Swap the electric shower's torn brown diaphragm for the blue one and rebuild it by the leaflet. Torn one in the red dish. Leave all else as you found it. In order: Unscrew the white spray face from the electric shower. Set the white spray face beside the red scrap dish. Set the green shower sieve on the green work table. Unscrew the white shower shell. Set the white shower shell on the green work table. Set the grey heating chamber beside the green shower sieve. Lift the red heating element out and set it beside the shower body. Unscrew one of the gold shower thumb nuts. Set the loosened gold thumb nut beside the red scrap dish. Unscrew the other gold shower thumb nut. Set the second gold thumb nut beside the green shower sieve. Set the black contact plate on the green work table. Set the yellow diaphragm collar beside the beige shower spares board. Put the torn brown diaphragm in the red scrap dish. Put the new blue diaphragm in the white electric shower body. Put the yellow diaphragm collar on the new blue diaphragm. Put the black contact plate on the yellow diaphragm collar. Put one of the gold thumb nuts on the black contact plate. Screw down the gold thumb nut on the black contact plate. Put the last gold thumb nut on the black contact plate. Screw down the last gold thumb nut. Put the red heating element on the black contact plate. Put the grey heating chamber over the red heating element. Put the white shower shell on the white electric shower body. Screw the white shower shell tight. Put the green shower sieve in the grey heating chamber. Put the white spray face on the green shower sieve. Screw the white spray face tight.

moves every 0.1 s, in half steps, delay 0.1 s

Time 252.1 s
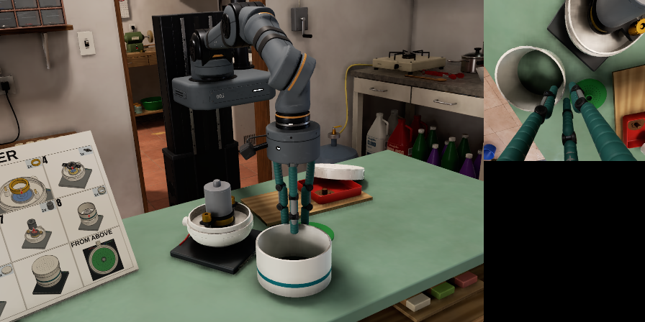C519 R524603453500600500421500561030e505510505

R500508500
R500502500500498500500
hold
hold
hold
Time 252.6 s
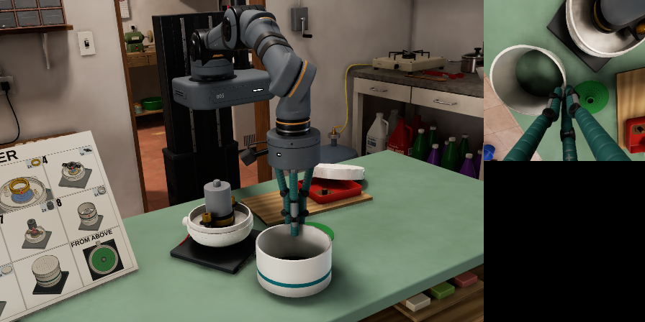C519 R524605453500600500421500561008e505511505

R500484500
R500462500
R496430502
R492406506
R484390513
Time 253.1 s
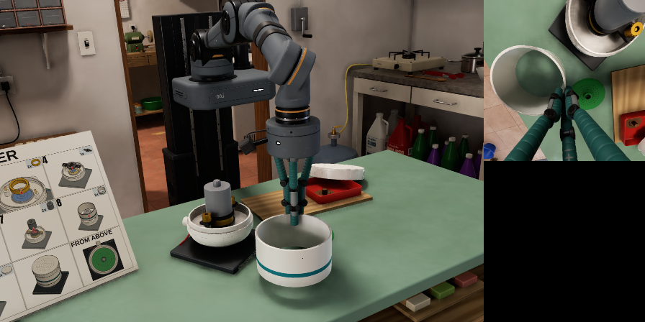C519 R524597453500600500421500561007e505506506

R475388522
R462392531500502500500
R450402544
R435418556503504501500
R421436565503504501500
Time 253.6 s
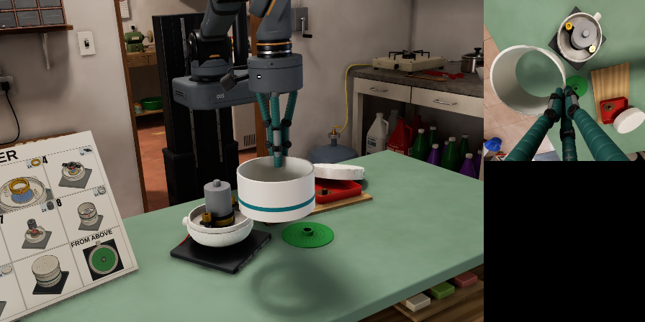C519 R516568460501600499421501562006e497484516

R413464572503506501500
R412486574503506501500
R423508564
R441526551503502501500
R466542531
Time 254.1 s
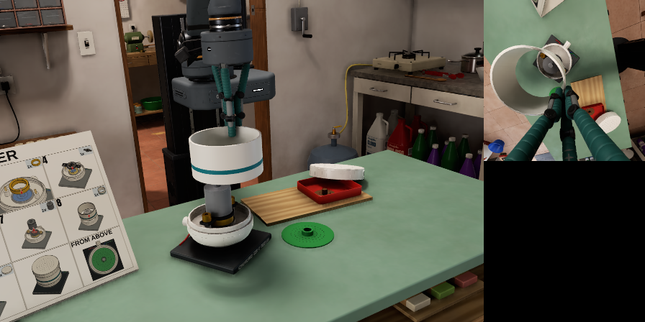C519 R494560478501600499424501565006e481467533

R488552511501502502500
R500564500
R502572499
R500562500
R498546501497500499500
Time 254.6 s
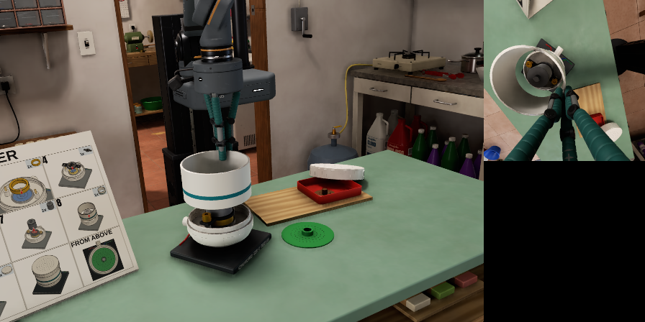C519 R490574482500600501425499566006e480469529

R498528501
R500514500
R500506500
hold
hold
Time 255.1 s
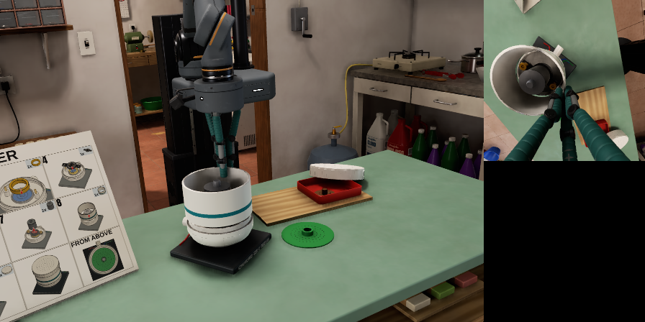C519 R490584482500600500425500566006e480472526

hold
R500500500
R502504499
R502506499
R501508497
R499508498
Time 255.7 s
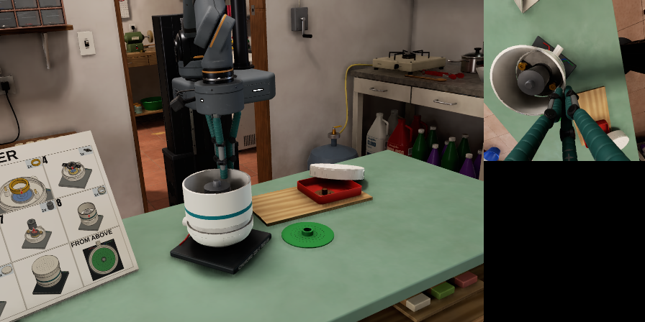C519 R490585482500600500425500566006e480473525

R500508500
hold
R500502500
hold
hold
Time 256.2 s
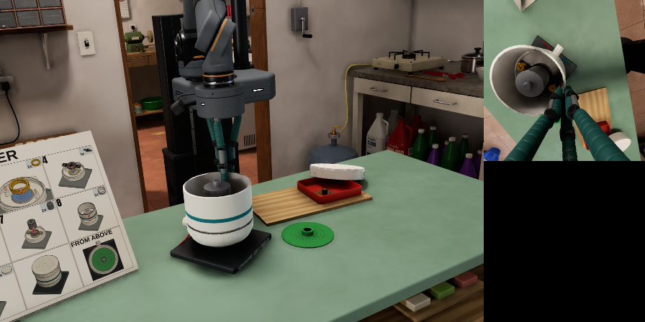C519 R490586482500600500425500566006e480473525

R499500498500500500510
hold
hold
hold
hold
hold
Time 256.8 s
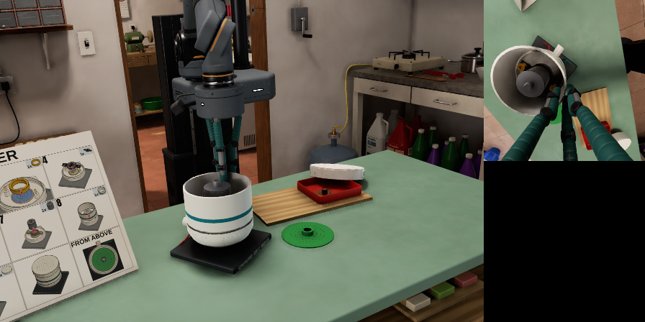C519 R490586482500600500425500566016e480473524

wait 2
R500474500
R500450500500500500540
R500446500500500500540
R499456498500498500540
R498466492502498499540
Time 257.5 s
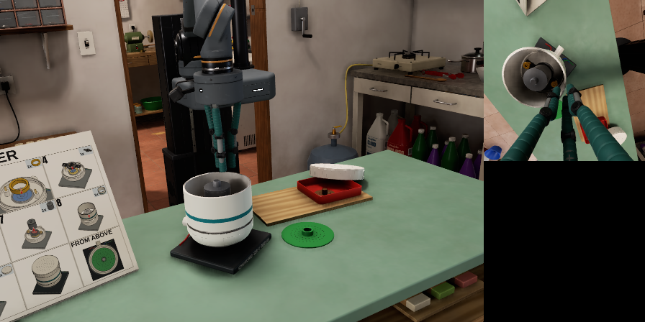C519 R490580482500600499425501566017e480470528

R497474486502496499540
R496482479500494500540
R494486476500494500540
R495490473501492502540
R493496470500492500540
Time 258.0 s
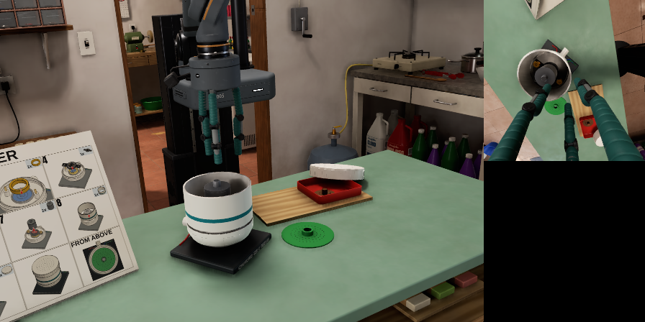C519 R489571478501600500422501563062e479470528

R493502470500492500540
R493506470498492501540
R495510473498492501500
R496514475500492500500
R495520478500494500500
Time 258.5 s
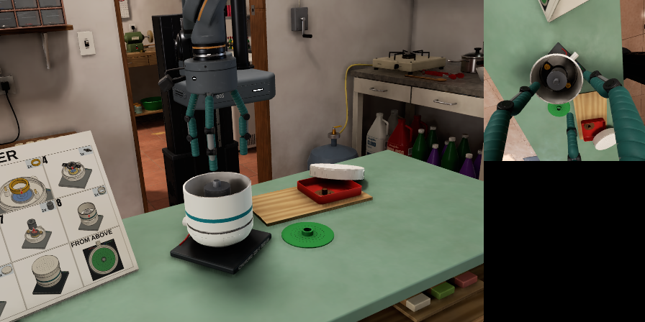C519 R487572470500600500417500556107e478475523

R496524479498494501500
R497528486
R498528492499498498500
R500522496
R499516498
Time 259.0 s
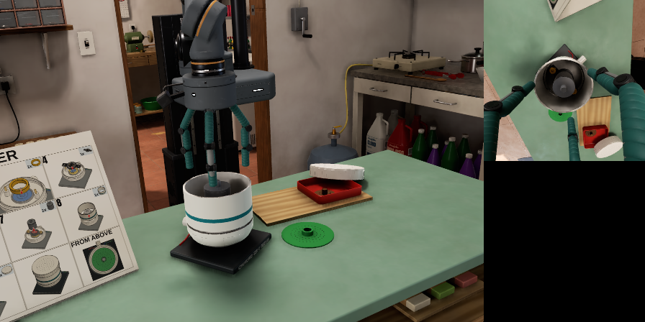C519 R486578465500600500415500552120e478480517

hold
hold
hold
hold
R500512500500478500500
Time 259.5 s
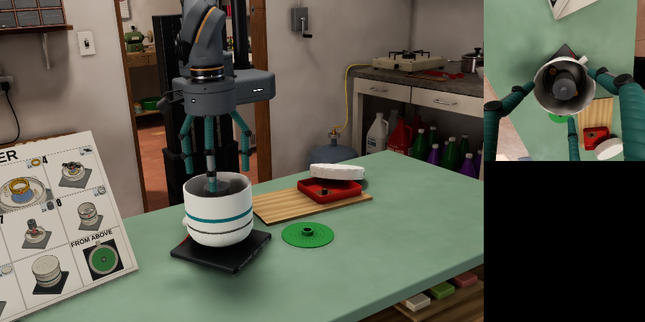C519 R486581465501600500415501552120e478481517

R502526499500460500500
R502528499500472500500
R500520500500500500500
R500516500500546500500
R500518500500588500500
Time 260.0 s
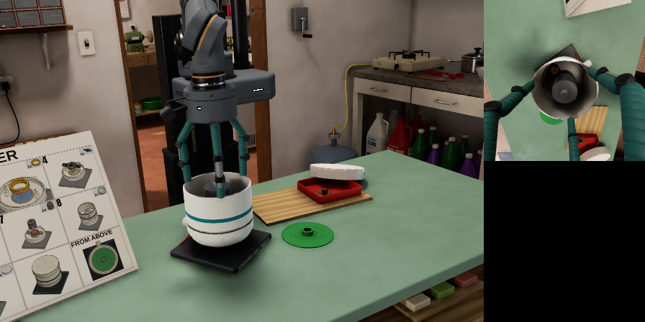C519 R486584465500600500407500537121e478482515

R500518500500606500500
R500518500500610500500
R500518500500612500500
R500518500500612500500
R501518502500610500500
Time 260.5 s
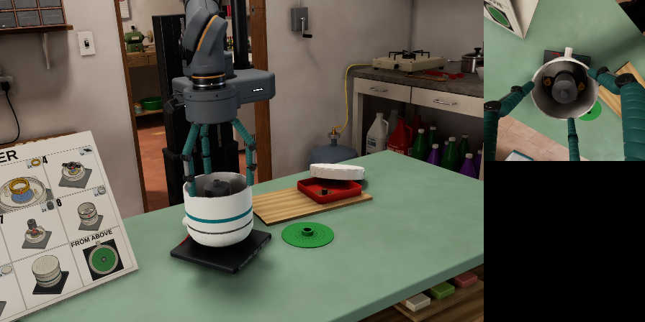C519 R486584465500600500476500597122e480482515

R501518502500610500500
R501518502500610500500
R501518502500610500500e499502498
R501518502500610500500e499502498
R501518502500610500500e508502498
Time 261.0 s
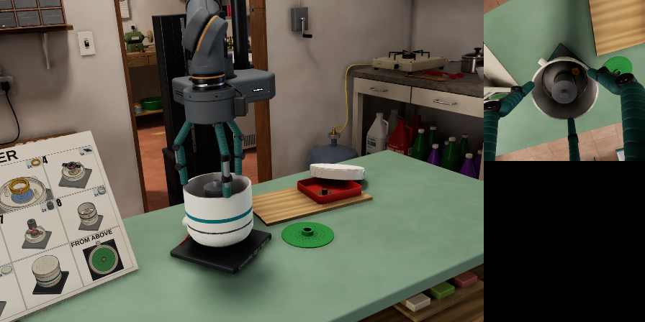C519 R486584465500600500572500569122e481482515

R501518502500610500500
R503518501500610500500
R503518501500610500500
R503518501500610500500
R503518501500610500500
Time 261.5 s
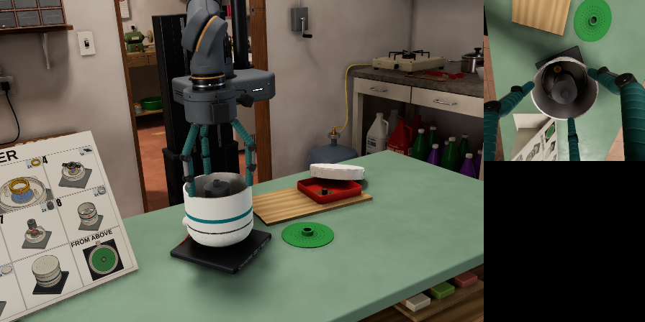C519 R486584465500600500596500472122e484482515

R503518501500610500500
R503518501500610500500
R502518499500610500500
R502518499500610500500
R502518499500610500500
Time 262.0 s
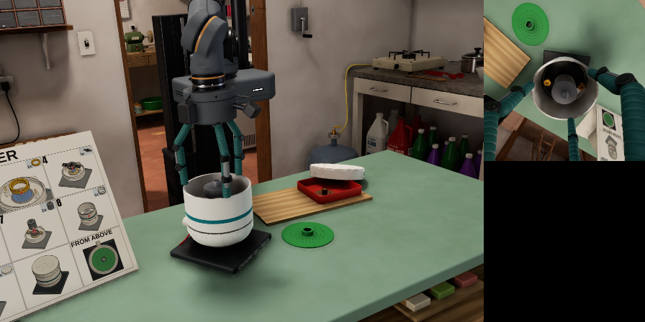C519 R486584465500600500524500403122e486482515

R502518499500610500500
R500518500500610500500
R500518500500610500500
R500518500500610500500
R500518500500610500500
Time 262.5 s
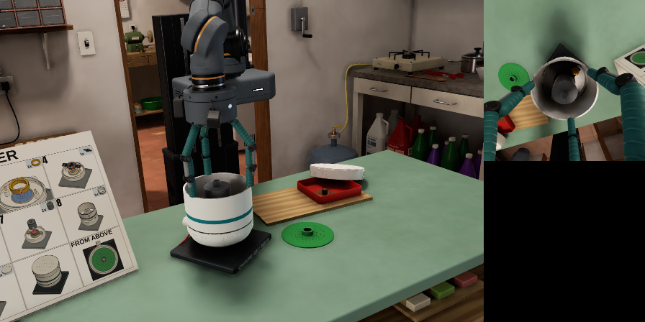C519 R486585465500600500428500431122e488483516

R500516500500604500500
R500506500500564500500
R500496500500514500500
R500494500500456500497
R500494500500412500500
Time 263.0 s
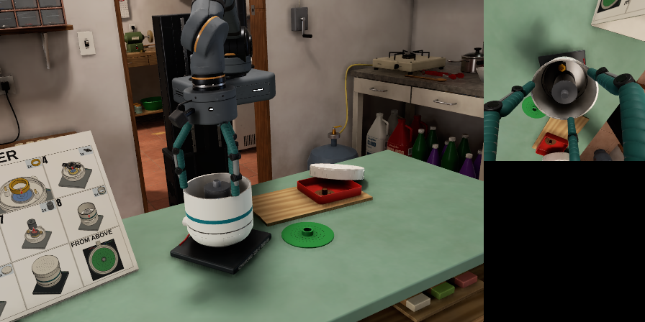C519 R486584465500600500400500492120e490484517

R498498501500394500500
R500500500500390500500
R500500500500392500500
R500500500500392500500
R500500500499392498500
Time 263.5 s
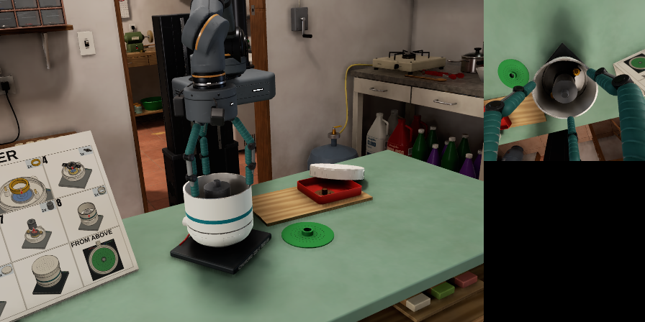C519 R486584465500600500449500414118e488482517

R500500500500392500503
R500500500500392500500
R500500500502392499500
R500500500502392499500
R499500498500392500500
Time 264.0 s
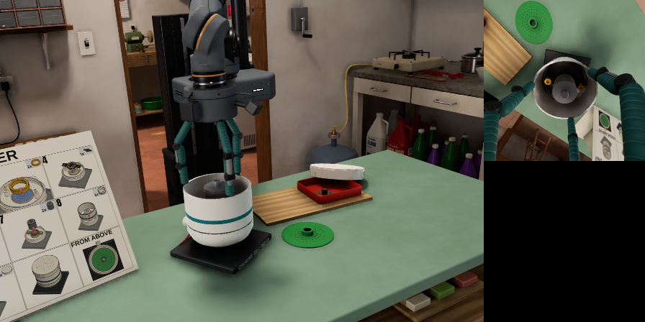C519 R486583465500600500549500413121e486481516

R500500500500390500500
R500500500500392500500
R500500500500392500500
R500500500502392499500
R500500500502392499500
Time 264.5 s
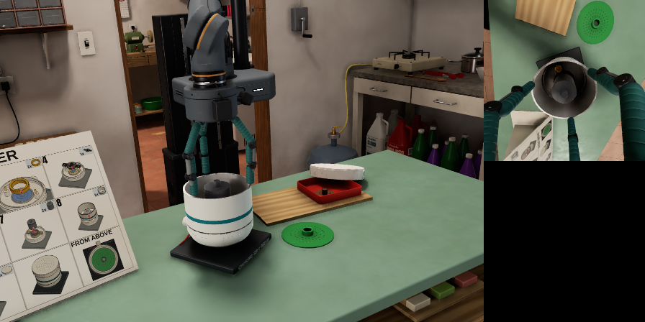C519 R486583465500600499600500499121e484480516

R499500498500392500500
R500500500500392500500
R500500500500392500500
R500500500500392500500
R500500500500400500500
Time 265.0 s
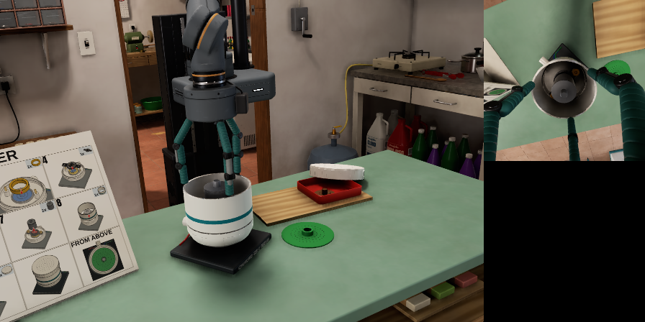C519 R486583465500600499551501586121e481481516

R500500500502438499500
R500500500502478499500
R500500500500498500500
hold
hold
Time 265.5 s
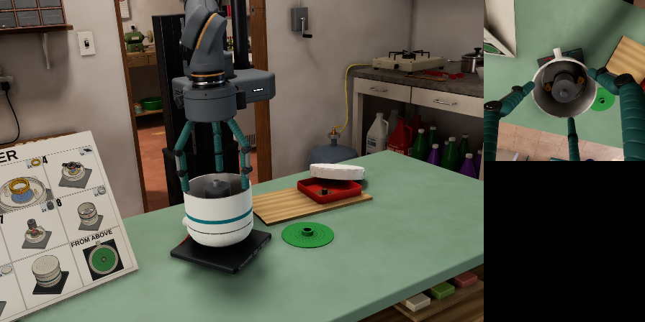C519 R486583465500600500504500600121e480481516

R500508500
R500518500
R500518500
R500516500500508500497
R499518498500544500500
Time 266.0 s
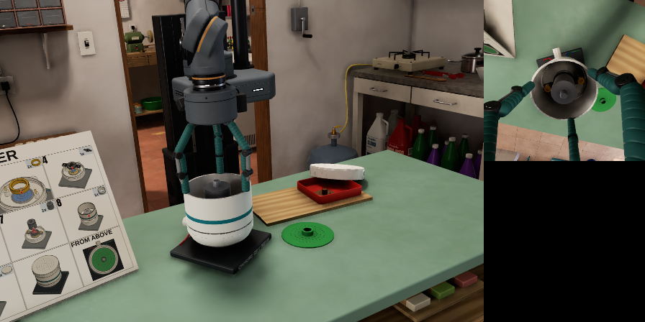C519 R486585465500600500504500600121e480482515

R500518500500584500500
R500518500500602500500
R498518501500606500500
R498518501500606500500
R498518501500606500500
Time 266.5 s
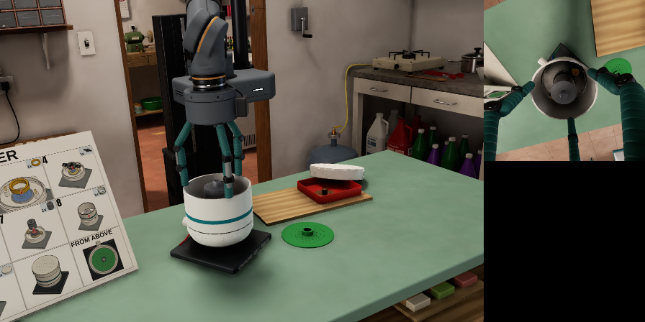C519 R486585465500600500570500572121e482482515

R498518501500606500500
R499518503500606500500
R499518503500604500500
R499518503500604500500
R501518502500606500500
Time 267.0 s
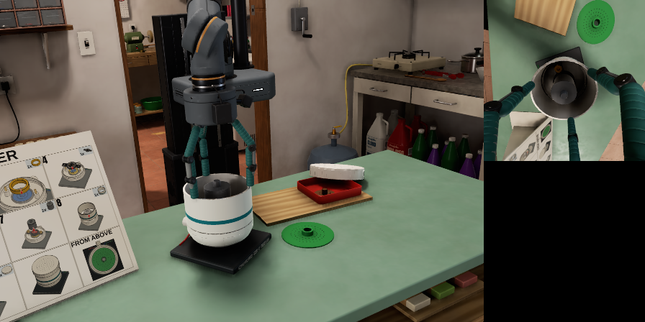C519 R486585465500600500598500479121e484482515

R501518502500606500500
R501518502500604500500e502504499
R501518502500604500500
R501518502500604500500
R501518502500600500500
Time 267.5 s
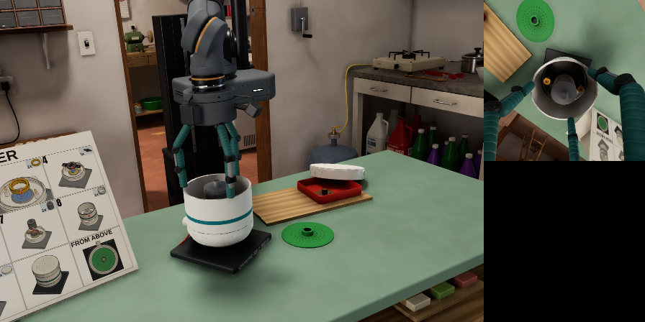C519 R486585465500600500535500406121e485482515

R501518502500576500500
R503518501500550500500
R503518501500538500500
R503518501500536500500
R503518501500538500500
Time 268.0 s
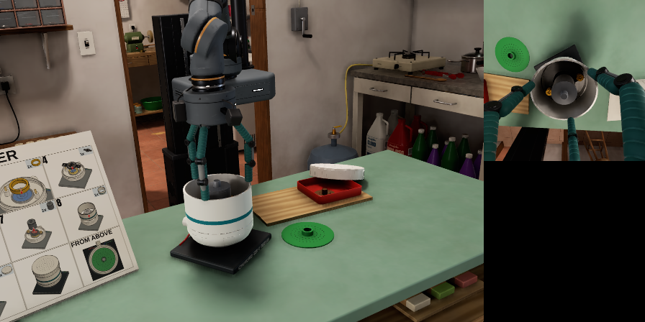C519 R486585465500600500471500404121e487483515

R503518501500536500500
R503518501500528500500
R503518501500520500500
R503518501500516500500
R501502497500496500500
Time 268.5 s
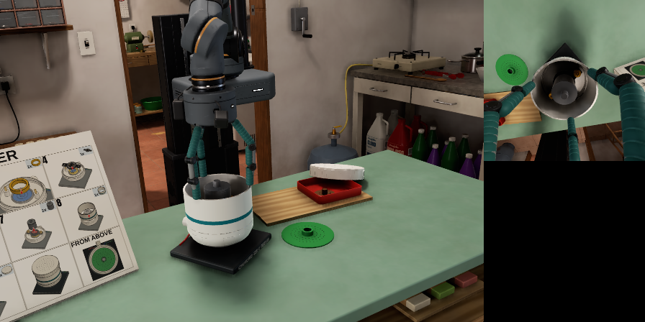C519 R486585465500600500447500415121e488483516

hold
hold
R502504499500502500500
hold
R502496499500500500506
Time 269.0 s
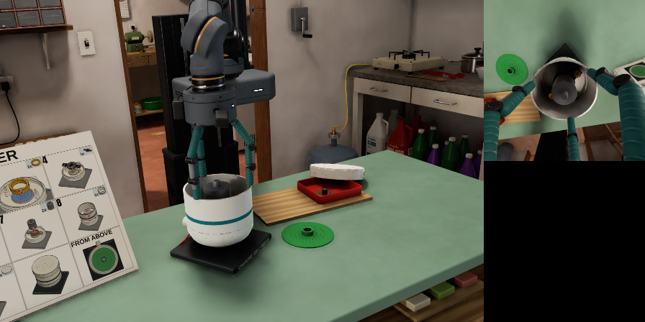C519 R486585465500600500449500414119e487483516

R502474499
R513450500500490500460
R537436506500470500460
R565438512500448500460
R591456516501428502460
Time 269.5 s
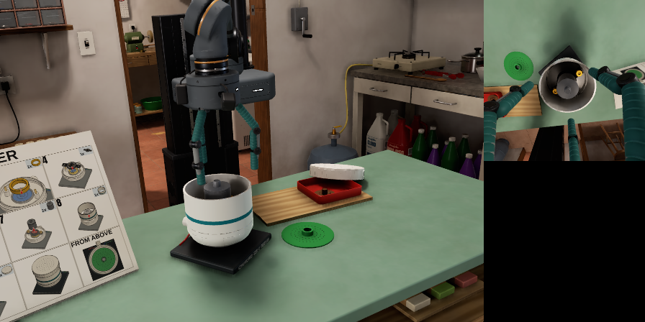C519 R490575465500600500458500409122e489479519

R606480517501416502460
R610508517502414499460
R603534517502416499460
R593560515502424499460
R579580513499438498462
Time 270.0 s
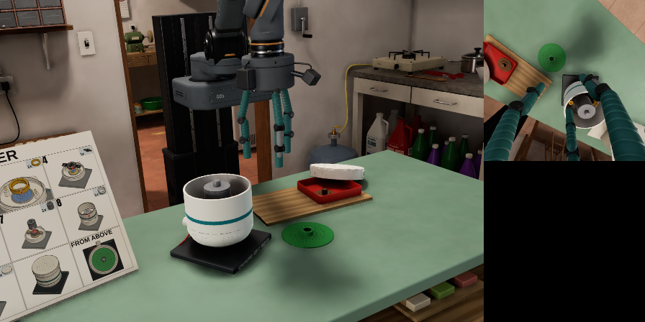C519 R517573470500600500533500406080e504478522

R562598511499452498500
R542606508499466498500
R524606503499478498500
R514592502499488498500
R507568501
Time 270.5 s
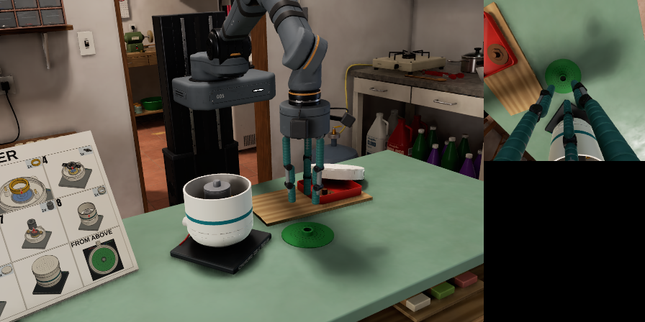C519 R532599472499600501570501428042e515491516

R500544500
R497526499
R499514498499500498500
hold
hold
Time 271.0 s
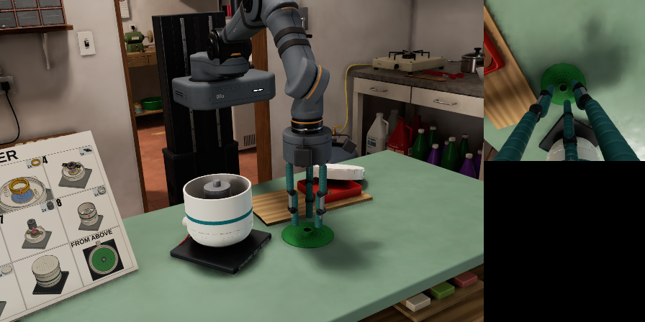C519 R533610473500600500571500430042e517498513

hold
R499516503
R499532507
R501532506
R501522502498498501475
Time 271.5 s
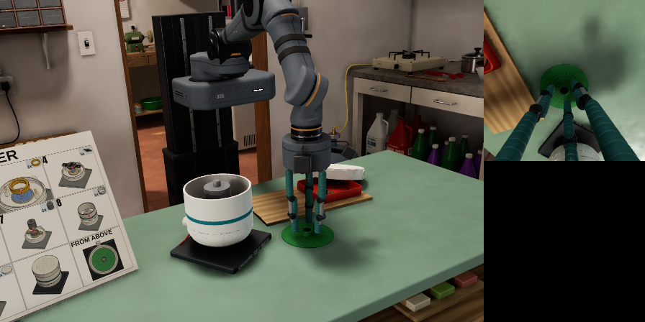C519 R533615473500600500571500430042e518499512

R500510500
R500504500500498500500
hold
hold
hold
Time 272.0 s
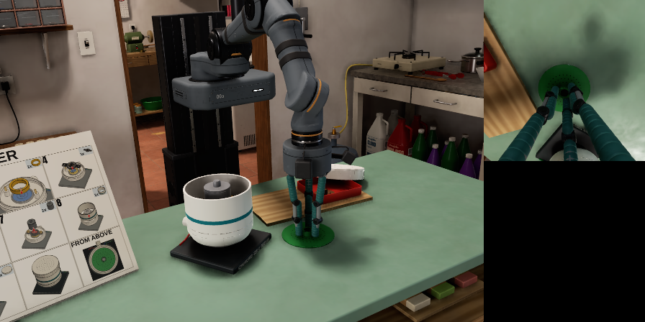C519 R533617473500600500572500431024e518501511

R500480500
R498456501500500500491
R493424499500498500500
R486398498500494500500
R473382496502486499500
